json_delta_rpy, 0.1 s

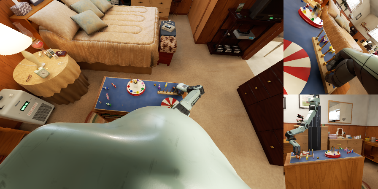R 684 -154 820, 12 -3 -99, 55 84 4, 17, tips 20 38 148, 31 74 150, 8 75 150, -13 48 80. Base. Head 21 62. Camera 69 23 1696, 45 17 -88, 37 -93 0

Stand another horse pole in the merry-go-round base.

{"arm": {"position": {"x": 0.2, "y": 0.3, "z": -0.6}}}
